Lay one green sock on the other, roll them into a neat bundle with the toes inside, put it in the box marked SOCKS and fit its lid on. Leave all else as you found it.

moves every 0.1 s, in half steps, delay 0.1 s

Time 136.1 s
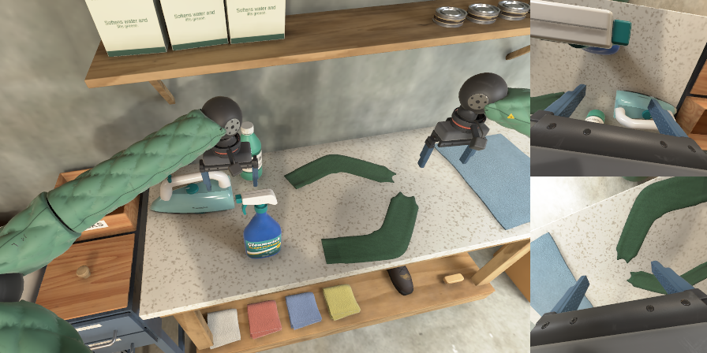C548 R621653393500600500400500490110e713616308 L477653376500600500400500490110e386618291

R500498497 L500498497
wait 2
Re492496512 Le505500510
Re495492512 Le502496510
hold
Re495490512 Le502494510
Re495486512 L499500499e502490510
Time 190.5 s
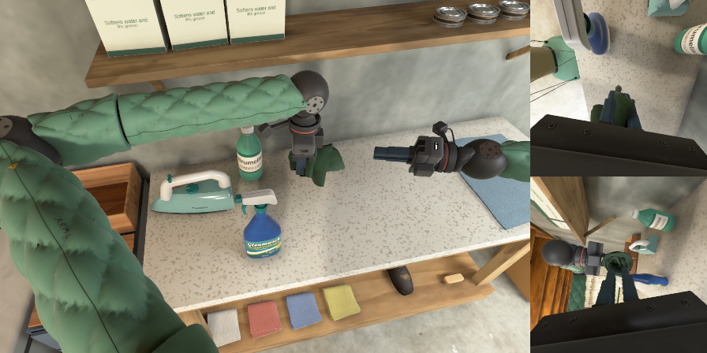C548 R564627377405514526523589538013e733600319 L518640377500600501503499600012e402580326

R499498499 L363472469500464500500e420508392
L361482471499464501500e426512389
L368492472499464501500e437522397
L371496475500462500500e446526399
L371502475500462500500e451522396
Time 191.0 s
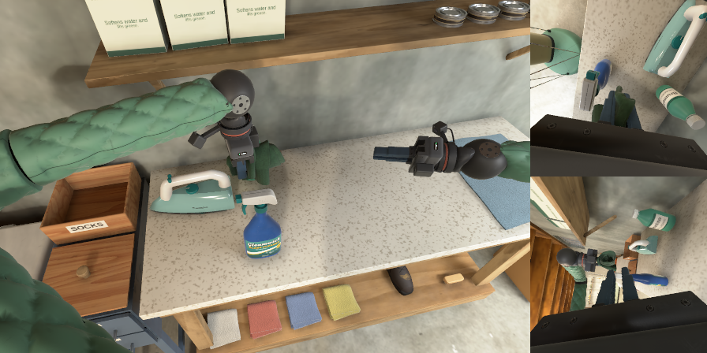C548 R564627377405514526523589538013e733600319 L482635370500600501470499595011e379582295

L368506472500462500500e458522394
L364506471500462500500
L364506471499464501500
L364508471499464501500
L368510472500464500500
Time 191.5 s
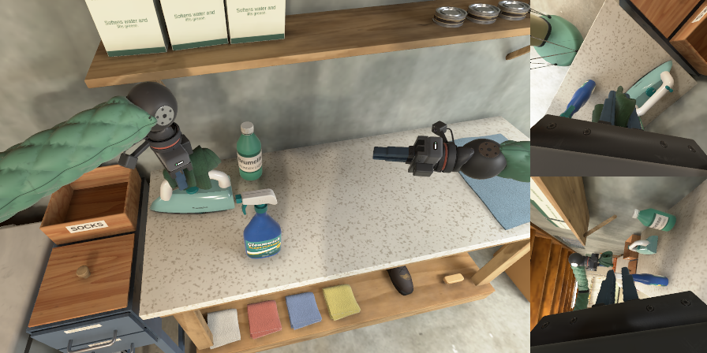C548 R564627377405514526523589538013e733600319 L446637363501600501439500580011e367589264

L369510475501462501500
L369510478500462503500e492514428
L371512490499462501500
L374516501500462500500
L378522515501462501500
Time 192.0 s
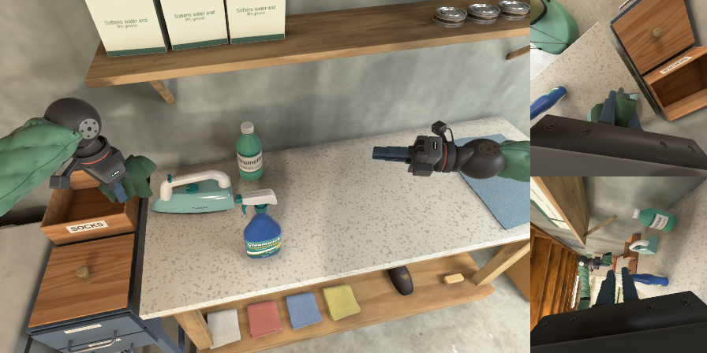C548 R564627377405514526524589538013e733600319 L411640358501600500417500555011e363595240

L382526528501464501500
L387530543500464503500
L392534556500464503500
L395538567501462501500e506492568
L397542574501462501500e506492579
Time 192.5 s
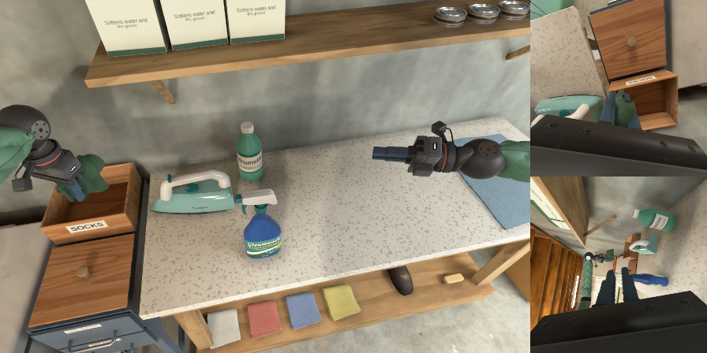C548 R564627378405514526524589538013e733601319 L379649366501600500403501525011e363597240

L400540580501464501500e510494593
L403540579501464501500e514494600
L404540578501464501500
L414534570503468503500
L446522548502480504500
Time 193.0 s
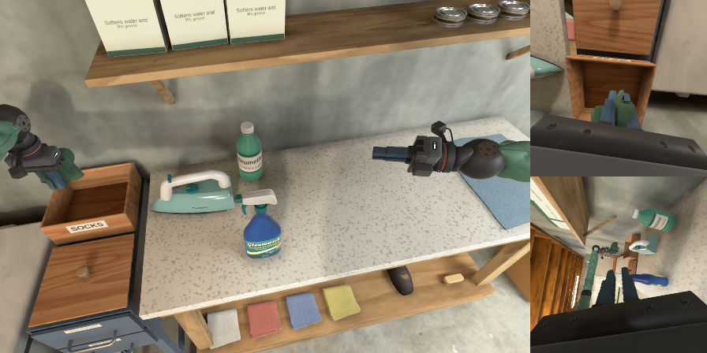C548 R564627378405514526524589538013e733601319 L352661386502600500400502491010e365595260

L477506522500490503500
R504496496500500500500 L497496506501496501500
L503494500
hold
R501498499
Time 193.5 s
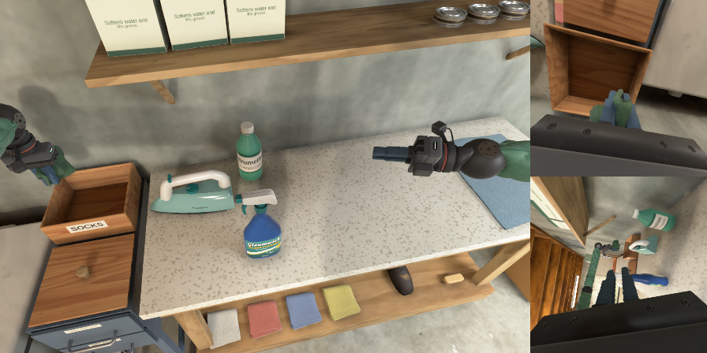C548 R564627377405514526524589538013e734600318 L344664393500600501402500481010e367596268

hold
hold
R504498498 L504494498
R507498498 L507492498
hold
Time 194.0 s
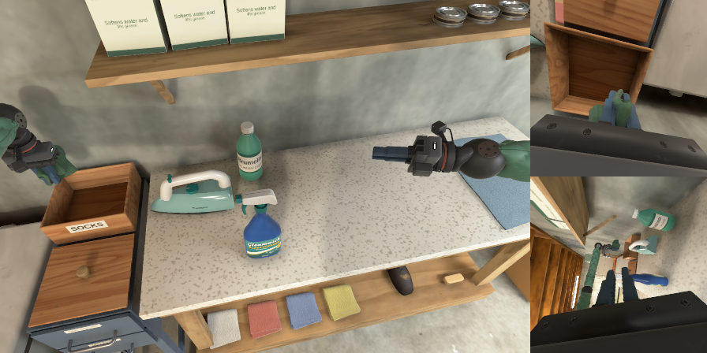C548 R564627378405514526524589538013e733600319 L344665394500600501402500481010e367596268

L506494500
L503496500
hold
hold
hold
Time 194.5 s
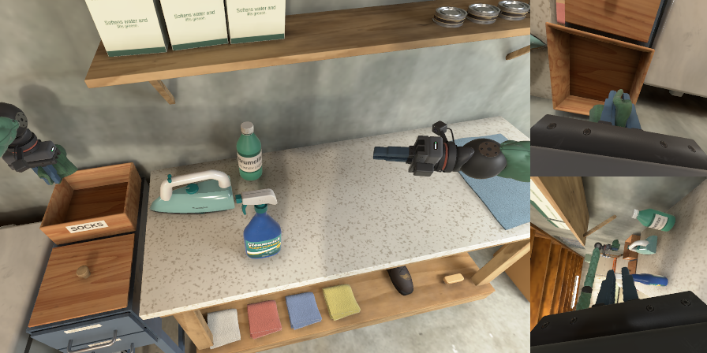C548 R564627378405514526524589538013e734601318 L344664394500600501402500481010e367596268

hold
hold
hold
hold
hold
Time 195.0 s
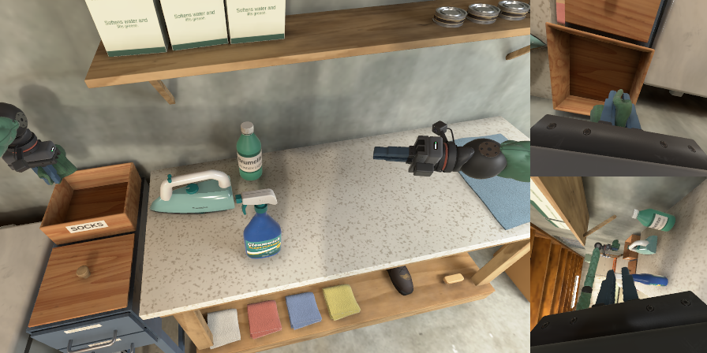C548 R564627378405514526524589538013e734601318 L344664394500600501402500481010e367596268

R503498497500500500540 L503536497
R503498497500500500540 L503576497
R501498499500500500540 L503594500e507522531
R501498499500500500540 L504592501e510520536
R504498498500500500526 L507582501
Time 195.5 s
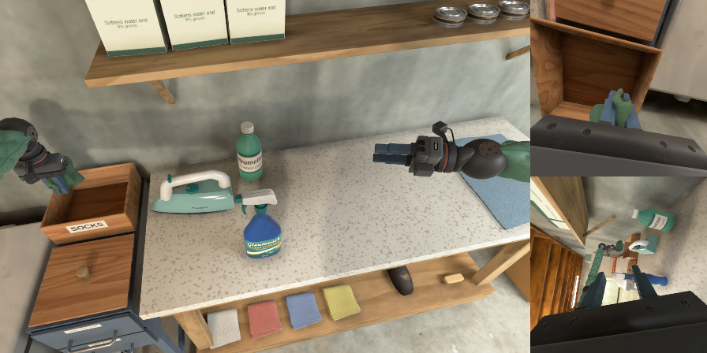C548 R564627378405514526524589538054e734600318 L344678394501600500402501481010e368599270

R504496498 L510576498
R503496497 L518558501
L528546502
L538534505
L546526506
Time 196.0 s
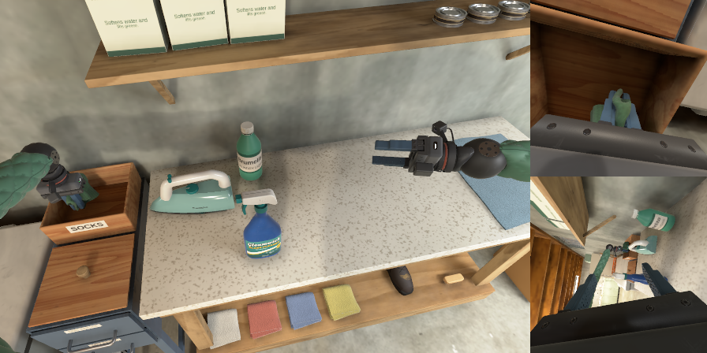C548 R564627378405514526524589538080e734600318 L348697394500600500402500481010e369604274

L551522509e510508531
L553522508e510508531
L549518509e511506529
L546518506
L530510503
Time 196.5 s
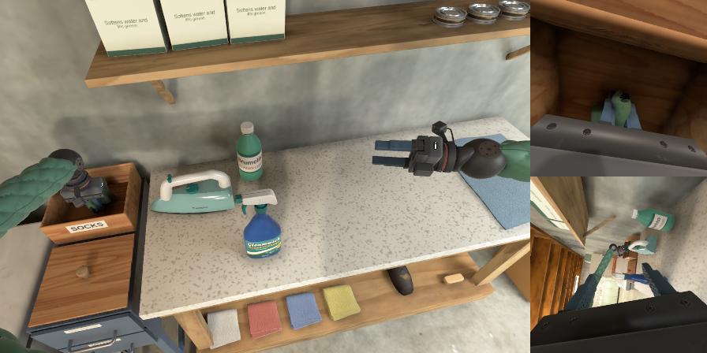C548 R564627378405514526524589538080e734600318 L360705397500600501402500481010e370606277

L517504499
hold
hold
hold
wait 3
R504496496
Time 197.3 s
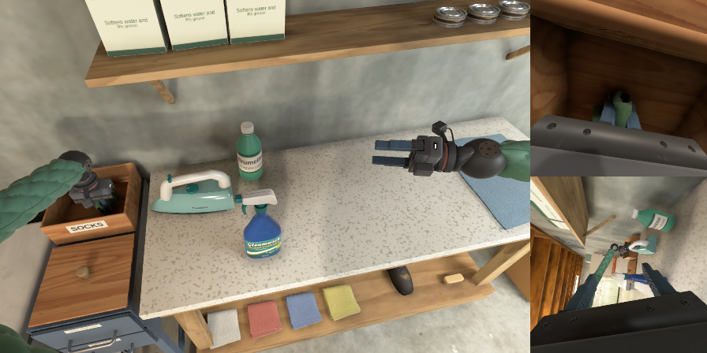C548 R564627378405514526524589538080e734600318 L364707398500600501402500481010e371606278

hold
hold
hold
hold
L503494500500500500540
L501492499500500500540
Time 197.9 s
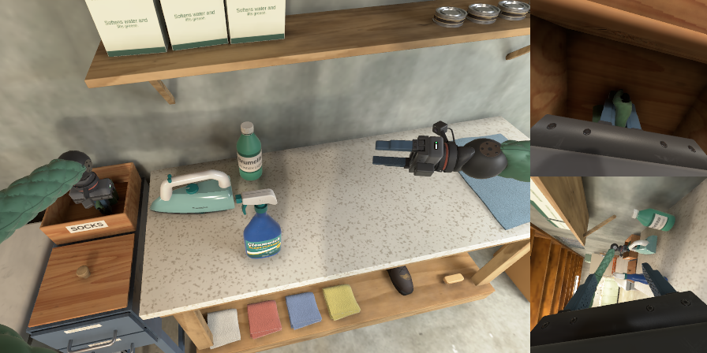C548 R564627378405514526524589538080e734600318 L364707398500600501402500481010e371606278

L501490499500500500540
L503490497500500500540
L503490497500500500523
L501488499
L501470499
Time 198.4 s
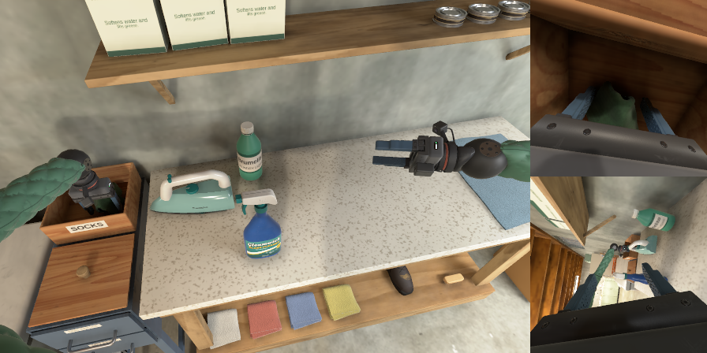C548 R564627378405514526524589538080e734600318 L364705398501600500402501481080e370606278

L503448497
L503424497
R503498497 L501410493501496501500
L503406470500484500500e490476472
L506414443500470500500e485478451
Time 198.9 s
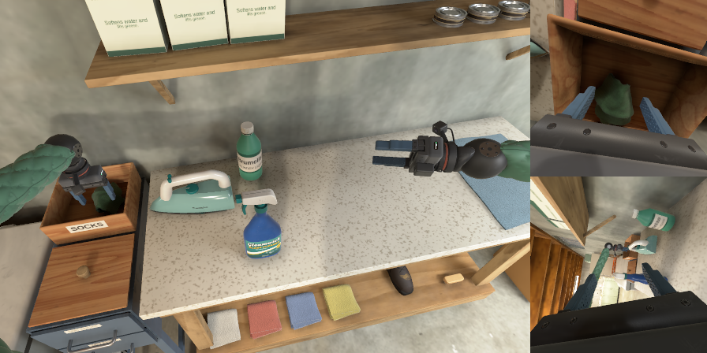C548 R564627378405514526524589538080e734600318 L364689397500600501402500479080e369602274

L508438423500462500500e483488433
L510464412499460499500e484498429
L510486403499460499500e487504426
L511498399499460499500e489506420
L511510399499460499500e494508421
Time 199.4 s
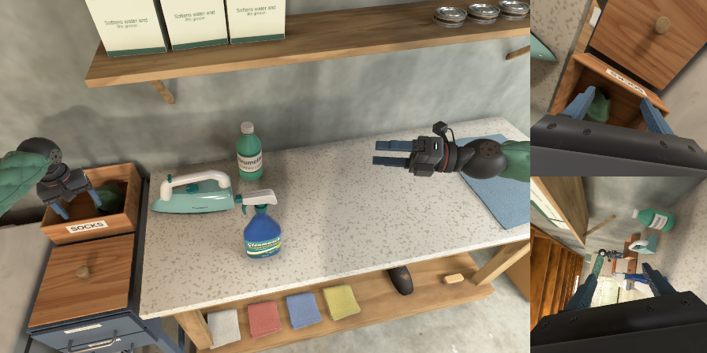C548 R564627378405514526524589538080e734600318 L366678375500600501415501447080e364599252

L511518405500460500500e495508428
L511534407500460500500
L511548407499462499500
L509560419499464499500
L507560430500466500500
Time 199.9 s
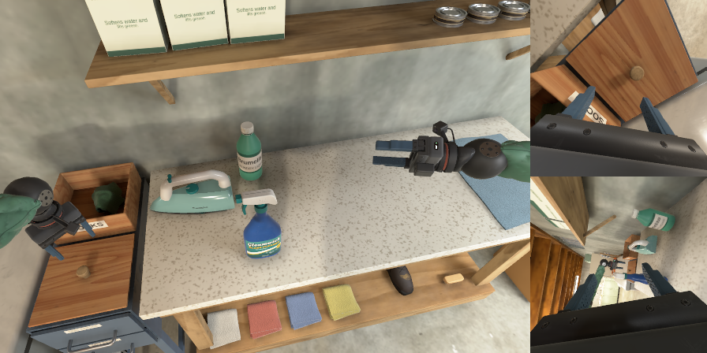C548 R564627378405514526524589538080e734600318 L368688350500600501440500420080e363601229

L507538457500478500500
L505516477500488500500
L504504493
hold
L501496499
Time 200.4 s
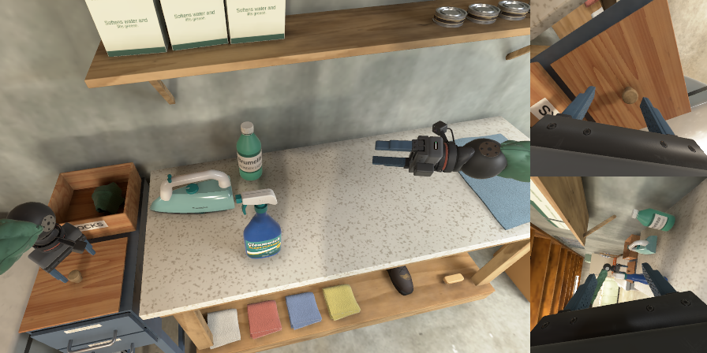C548 R564627378405514526524589538080e734601318 L369696343500600501452500412080e363602222

hold
hold
hold
L486502479
L473512462499500499500
L474522463
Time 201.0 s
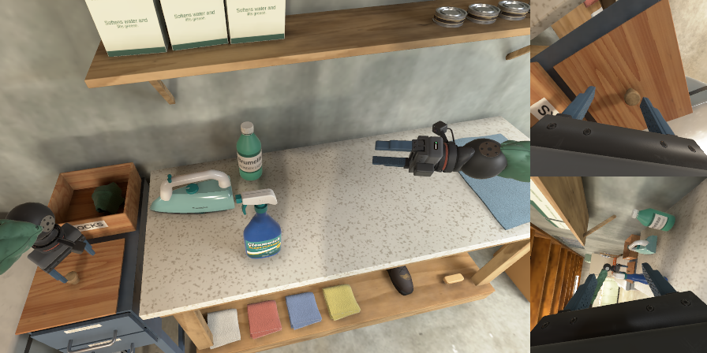C548 R564627378405514526524589538080e734600318 L368696341500600501452500412080e363602220

L489528482
L497534492
L501534496
L503520500
L503508500
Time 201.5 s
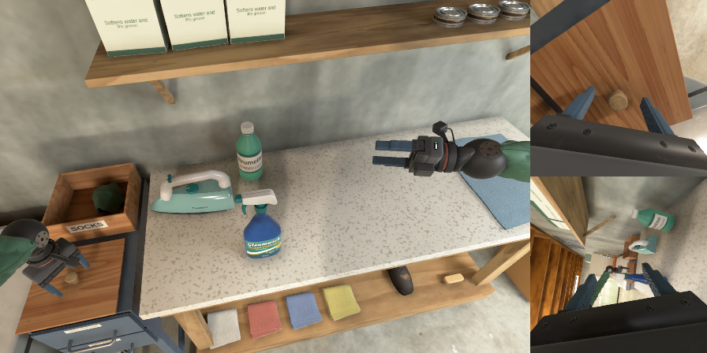C548 R564627378405514526524589538080e734601318 L364704336501600500452500412080e364602219

hold
hold
hold
hold
L501496499500500500460
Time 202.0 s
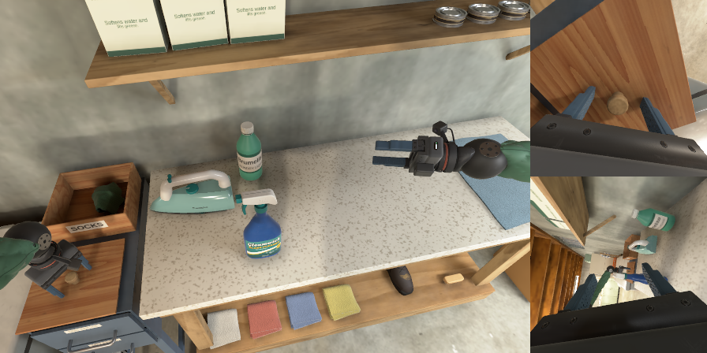C548 R564627378405514526524589538080e734600318 L364706336500600500452500412080e364602219

L501496499500500500460
L503496497500500500460
L503496497500500500460
L503494497501500501460
L501494499501500501461
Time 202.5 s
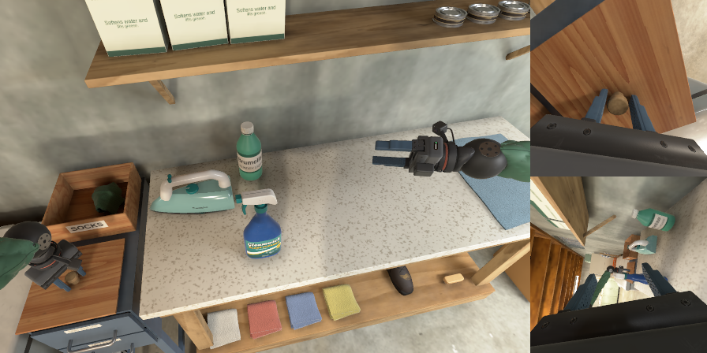C548 R564627378405514526524589538080e734600318 L364706336501600500452500412031e364602219

hold
hold
L503490500
L503464494
L504432490e503502481
L504410487e506504473
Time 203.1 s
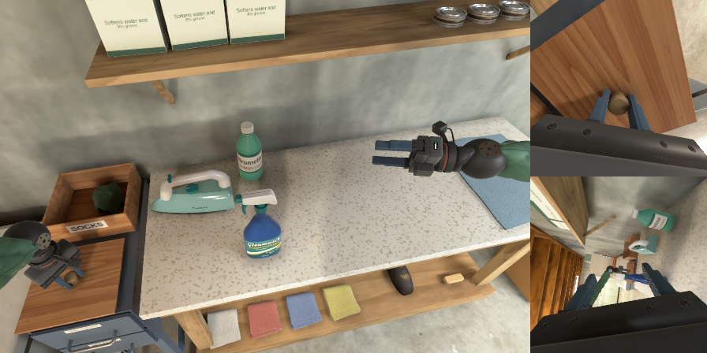C548 R564627378405514526524589538080e734600318 L364704336500600500452500412031e364602218

L504404490e505504477
L500412503
L498424523
L494438554
L494450581
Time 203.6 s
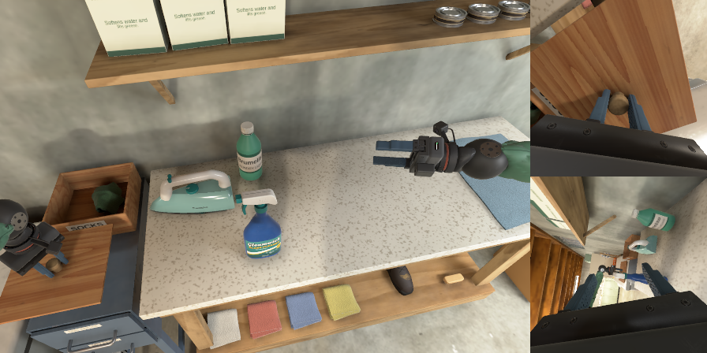C548 R564627377405514526524589538080e734601318 L364682336500600500452501412031e365602212

R503498500 L493466594
L492474595500500500500
L492484598
L492492601
L492498604e506492621
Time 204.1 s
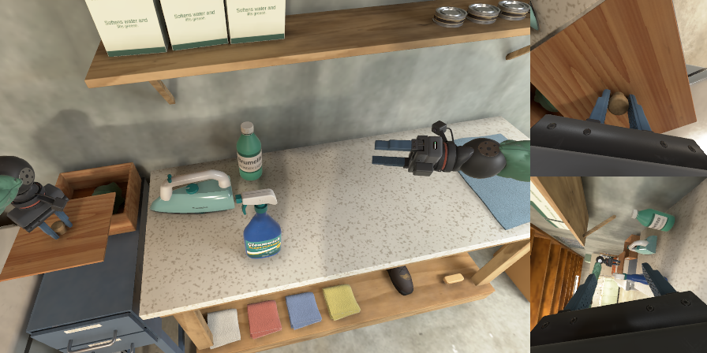C548 R564627378405514526524589538080e734600318 L361675361501600500452500412031e363600235

L491500605501502501500e511492624
L491500605e517494621
L490500602e522500621
L490498600e527502619
L491498590e531504612
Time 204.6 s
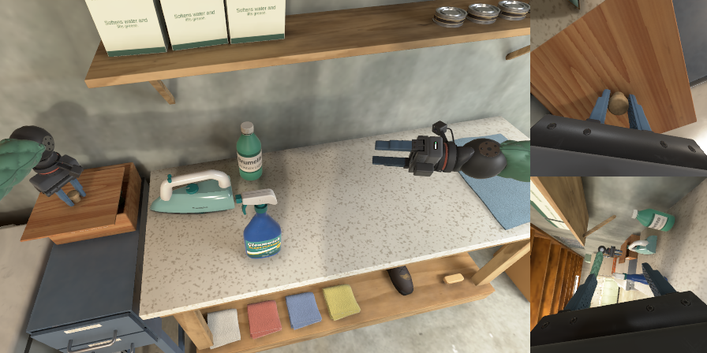C548 R564627378405514526524589538080e734600318 L358676389501600500451500413031e366599263

L496498558e525504580
L500496524e515502546
L500494503500500500500e508502527
Le507502522
hold
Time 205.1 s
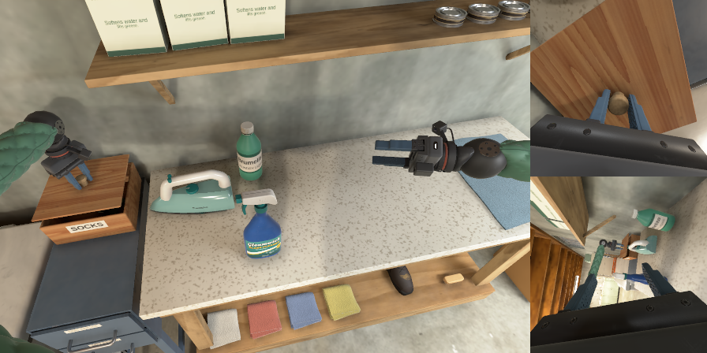C548 R564627378405514526524589538080e734600318 L357677403501600500451500413031e370598277

hold
L504508498501500501500
L504520496
L503520494
L501514496
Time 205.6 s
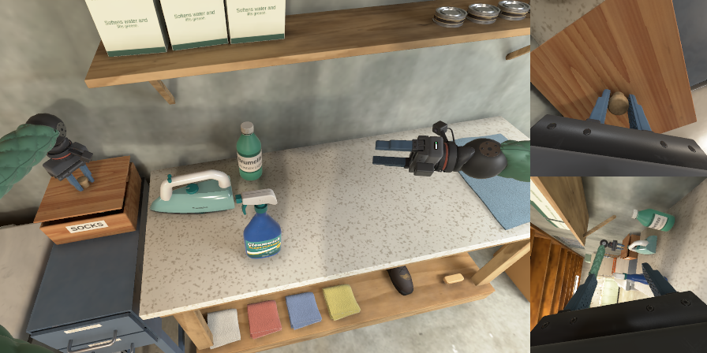C548 R564627378405514526524589538080e734600318 L357680403501600500451501413031e370599278

L503510497
L504510498
L504510498
L501512499501500501500
L500506497
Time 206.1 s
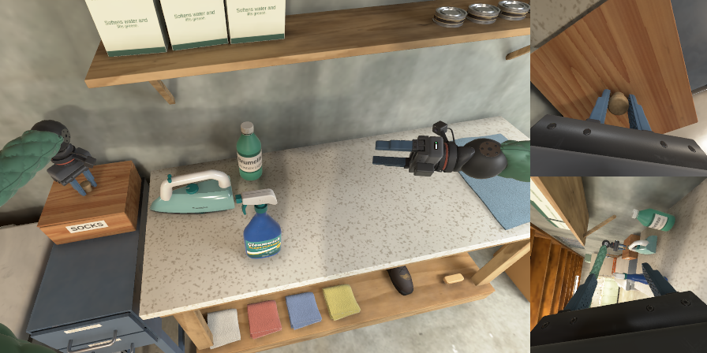C548 R564627378405514526524589538080e734600318 L357684402500600500451500413031e370601278

hold
hold
L500506497500500500539
L500504497
hold
